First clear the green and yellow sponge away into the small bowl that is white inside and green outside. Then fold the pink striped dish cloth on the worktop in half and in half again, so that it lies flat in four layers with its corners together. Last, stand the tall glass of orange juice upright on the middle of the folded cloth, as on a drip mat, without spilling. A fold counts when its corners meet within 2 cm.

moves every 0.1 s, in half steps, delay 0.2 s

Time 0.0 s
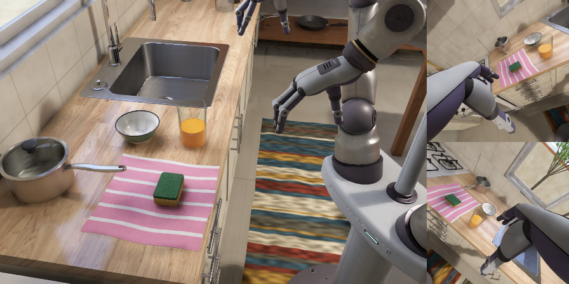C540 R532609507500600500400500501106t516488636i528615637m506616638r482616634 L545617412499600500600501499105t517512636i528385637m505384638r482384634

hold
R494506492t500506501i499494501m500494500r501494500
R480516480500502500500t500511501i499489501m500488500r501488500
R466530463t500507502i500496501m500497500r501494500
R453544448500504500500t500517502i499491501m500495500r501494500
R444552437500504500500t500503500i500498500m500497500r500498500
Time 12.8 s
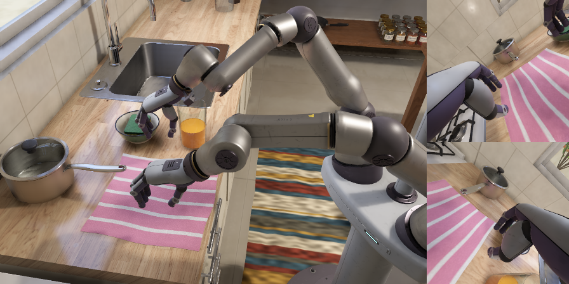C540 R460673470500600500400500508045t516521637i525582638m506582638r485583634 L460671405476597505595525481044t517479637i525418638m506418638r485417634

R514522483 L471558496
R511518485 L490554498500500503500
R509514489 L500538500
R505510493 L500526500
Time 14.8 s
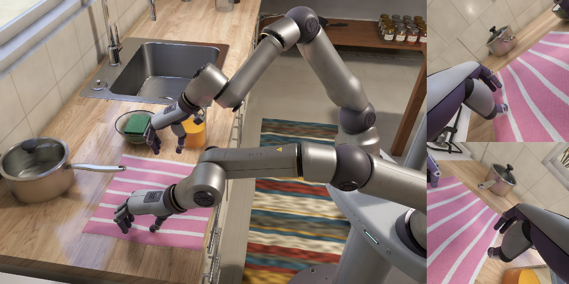C540 R464680464499600501400499508045t516521637i525582638m506582638r485583634 L453690404476597505595525480042t517476636i525418638m506418638r485417634

L524510500498500491500t500506501
L514508501t500507501
L506508500
Lt500507501
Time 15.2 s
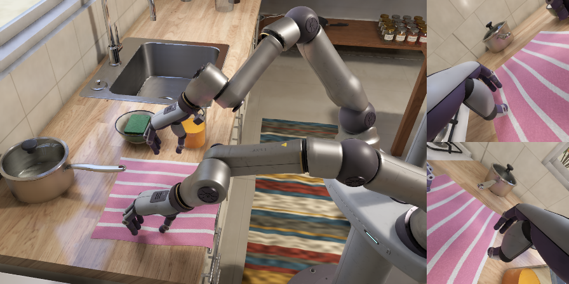C540 R465680464499600501400499508045t516521637i525582638m505582638r485583634 L458690404482598504596518480042t516477636i525418638m506418638r485417634

hold
Lt500507501
L500508500
L500496500500500497500t500507501
R499500498 L502480499
R500500497 L506460495500492500500t500502500
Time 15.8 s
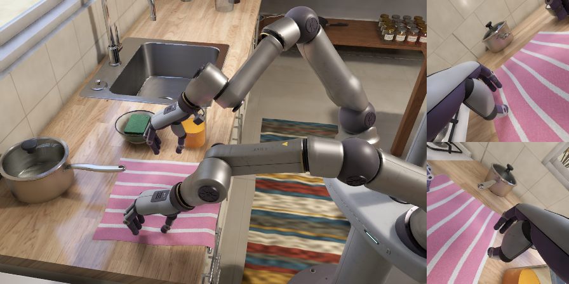C540 R464680464499600501400499508045t516521637i525582638m506582638r485583634 L458690404483598504596517480045t516480637i525418638m505418638r485417634

R499502496497500500500 L511448488500484497500t500496499
R500502497 L511454488499482496500t500495499
R500502497 L507470489499486496500
L505486493499492498500t500498500
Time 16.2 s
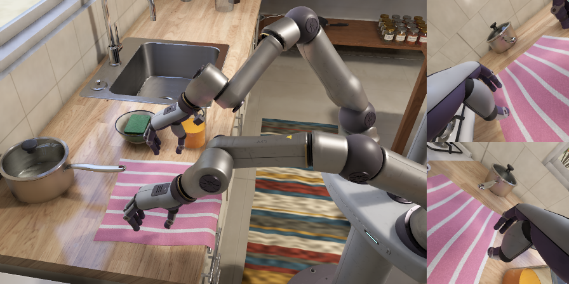C540 R464680463500600499400500508045t516521637i525582638m505582638r485583634 L460682402485599503598515487048t516482637i525418638m505418638r485417634

R499500498
hold
hold
R500518500500498500500 L502516499499500493500
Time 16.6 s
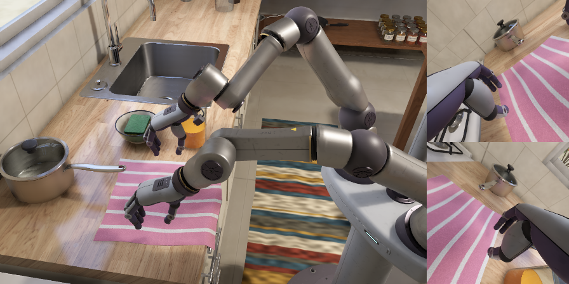C540 R464680463500600499400500508045t516521637i525582638m506582638r485583634 L461679401486599501599514492045t517480637i525418638m506418638r485417634

R502538499 L502532499500498487500
R500550497503498500500 L502544499498498483500
R500552497 L503546497500498482500
R500542497500498500500 L503540497500498487500
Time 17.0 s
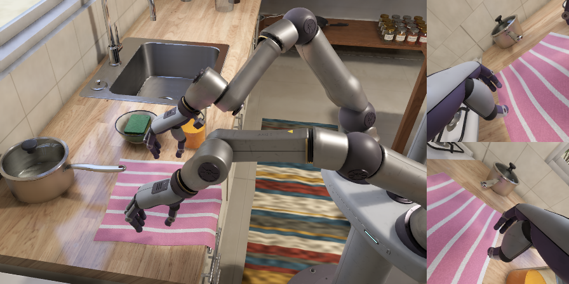C540 R465685462500600500400500507045t516521637i525582638m506582638r485583634 L461683400492600501599508493045t517479637i525418638m506418638r485417634

R502526499 L502524499
R500512500 L500512500
hold
R500504500t501500500
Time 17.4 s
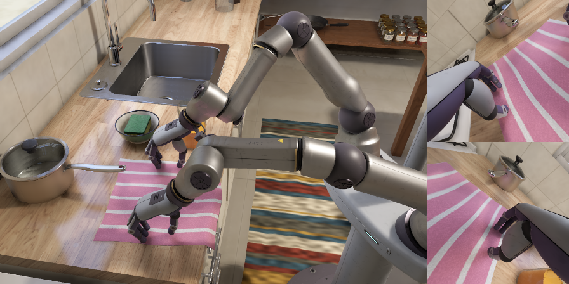C540 R465693462499600500400499505046t516520637i525582638m505582638r485583634 L462691400500600500600500494045t517479637i525418638m505418638r485417634

hold
L500500500
L500502500
R500506500t501501500 L500506500
L500508500
R501508502 L500508500
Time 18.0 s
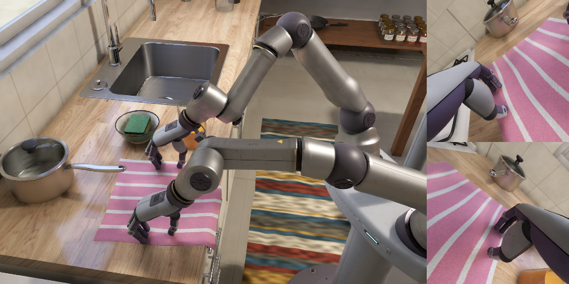C540 R465693462500600500400500505046t516520637i525582638m506582638r485583634 L462691400500600500600500494045t517479637i525418638m505418638r485417634

L500510500
hold
hold
Rt500505500i500495500m500495500r500495500 Lt500495500i500505500m500504501r500505500
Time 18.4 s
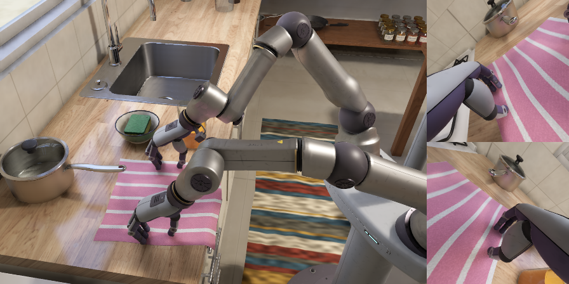C540 R465693462500600500400500505045t516521637i525582638m505583638r485583634 L462692400499600500600501494045t516480637i525418638m505418637r485417634

hold
Li499505500m500504500r500505500
Rt500504500i500496500m500495500r500495500 Lt500496500i499506500m500505500r500505500
Rt500504500i500496500r500495500 Lt500496500i499506500m500505500r500505500
Rt500504500i500496500m500496500 Lt500496500i499506500r500505500
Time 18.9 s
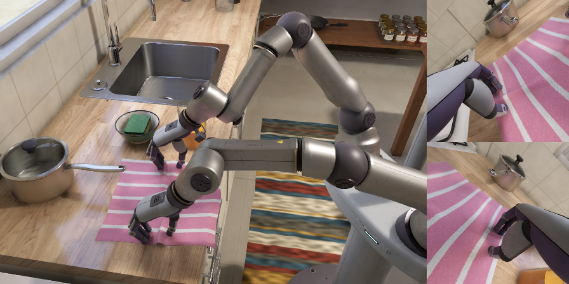C540 R465693462500600500400500505038t516523637i525577638m506578638r486578634 L462692400499600500600501494037t517476637i525423638m505422638r486422634

Rt500505500i500496500m500495500r500495500 Lt500495500i499506500m500504500r500505500
Rt500505500i500496500r500495500 Lt500495500i499506500m500504501r500505500
Rt500505500i500496500m500495500 Lt500495500i499506500m500504501r500505500
Rt500506500i500496500m500495500r500495500 Lt500494500i499506500m500505500r500505500
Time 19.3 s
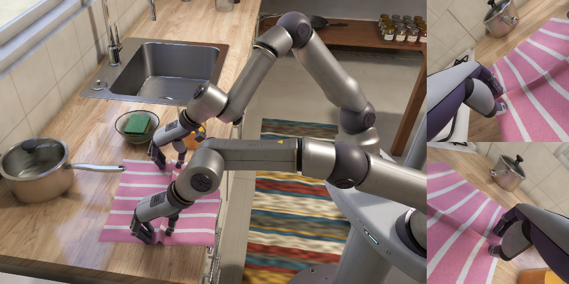C540 R465693462500600500400500505029t516526637i524572638m505571638r486571634 L462692400499600500600501494025t517471637i524431638m506429638r486430634

Rt500506500i500496500r500495500 Lt500495500i499506500m500505500r500505500
Rt500506500i500495500m500495500 Lt500494500i499506500m500505500r500505500
Rt500506500i500495500m500495500r500495500 Lt500494499i499506499m500505500r500505500
Rt500506500i500495500m500495500r500495500 Lt500494499i499507499m500505500r500505500
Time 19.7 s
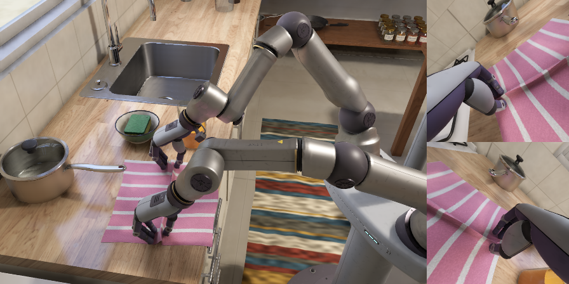C540 R465693462500600500400500505019t516531637i524566638m506566638r487565634 L462691400499600500600501494013t517466637i523438638m505435638r487436634

Rt500506500i500495500m500495500r500495500 Lt500494499i499506499m500505500r500505500
Rt501507500i500495500m500495500r500495500 L500510500m500504501r500505500
Rt501507499i500495500m500495500r500495500 Lt500496500i500504499m500504500r500505500
Rt500507499i500495500m500495500r500495500 Lt500496500m500504500r500506500
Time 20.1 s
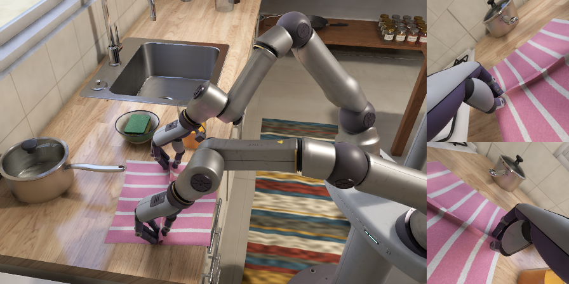C540 R465693462500600500400500505007t516537637i523560638m505560638r487559634 L462692400499600500600501494001t517461637i523445638m506442637r488442634

Rt500506500i500495500m500495500r500495500 Lt500495500m500504500
Rt500505500i500495499m500495500 Lt500499500m500504501
Rt501507498i500495498m500498499 Lt500491497i500505498m500501499
Rt502522492i499486495m500493497 Lt502478492i499513495m500504497
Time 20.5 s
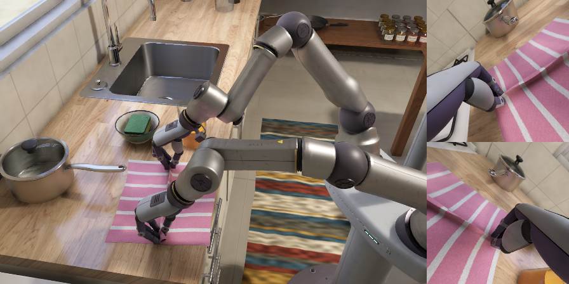C540 R465693462499600500400499505000t516541637i523557639m506556638r488554634 L462691400499600500600501494000t517460637i523445638m506445638r488447634

Rt504534485i498479491m500489494 Lt503466485i498520491m500507495
Rt505537482i498477489m500488493 Lt504464483i498522490m500509495
Lt504464483
R500508500
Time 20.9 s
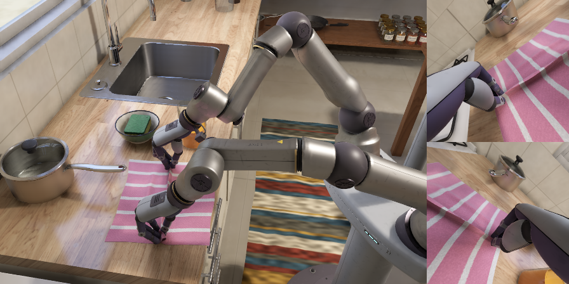C540 R465693462499600500400499505000t516542637i523555638m505554638r488553634 L462692400500600500600500494000t517459637i523445638m505448636r488448634

Rm500489494
Lt504463483
hold
Li498523489
R508502501 L506504498t504463482m500508496
R521490497502502499500 L517492496
R540472495500504500500 L532474494
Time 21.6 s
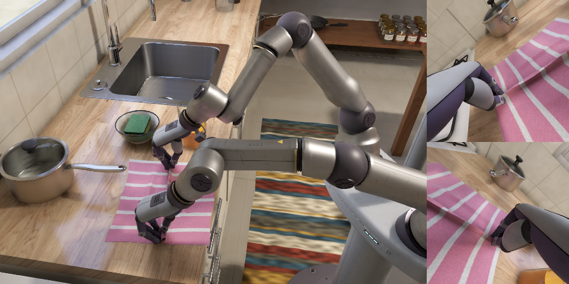C540 R465693462499600500400499506000t516543637i523556638m505554638r488553634 L463692400500600500600500494000t517458637i523444638m506448636r488448634

R556454492500506500500 L545454491500498500500
R563446491500506500500 L553444491
R565446489502506499500 L552446490499498498500
R566446491500506497500 L553446491
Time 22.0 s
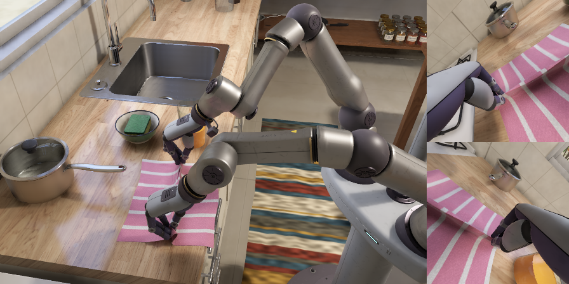C540 R475686460499600500400499509000t516543637i523556638m505554638r488553634 L470685398500600500600500495000t517459637i523444638m505448637r488448634

R567444490499504498500 L553444489500498500500
R567444490499504498500 L555442490500498500500
R569444488502506499500 L556442489499498498500
R572442489502506499500 L558440487
